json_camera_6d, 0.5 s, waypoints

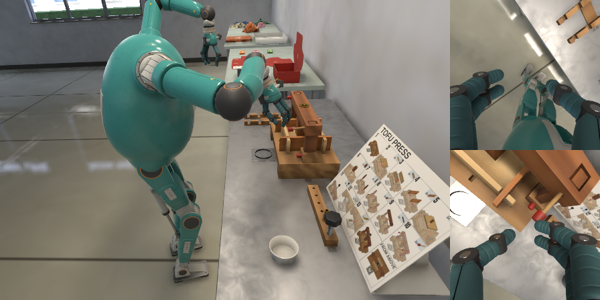R 203 -106 1030, 44 78 44, 62 9 -78, 25, tips 0 -22 145, 12 21 146, -12 20 147. L -71 -468 1487, 5 86 51, 71 33 -62, 56, tips 0 37 146, 12 -36 147, -12 -36 146. Base. Camera 1418, -5 -86 -51
{"right": {"position": [0.203, -0.106, 1.030], "rotation": [0.653, -0.614, 0.444, 0.615, 0.089, -0.783], "gripper": 0.025, "thumb": [0.000, -0.022, 0.145], "index": [0.012, 0.021, 0.146], "middle": [-0.012, 0.020, 0.147]}, "left": {"position": [-0.071, -0.468, 1.487], "rotation": [0.700, -0.397, 0.594, 0.712, 0.327, -0.621], "gripper": 0.056, "thumb": [0.000, 0.037, 0.146], "index": [0.012, -0.036, 0.147], "middle": [-0.012, -0.036, 0.146]}, "base": [0.000, 0.000, 0.000]}

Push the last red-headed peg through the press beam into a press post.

{"right": {"position": [0.201, -0.079, 1.049], "rotation": [0.750, -0.659, 0.066, 0.284, 0.230, -0.931], "gripper": 0.024, "thumb": [0.000, -0.022, 0.145], "index": [0.012, 0.020, 0.146], "middle": [-0.012, 0.019, 0.147]}, "left": {"position": [-0.071, -0.468, 1.487], "rotation": [0.700, -0.397, 0.593, 0.712, 0.327, -0.621], "gripper": 0.056, "thumb": [0.000, 0.038, 0.146], "index": [0.012, -0.036, 0.147], "middle": [-0.012, -0.036, 0.146]}, "base": [0.000, 0.000, 0.000]}
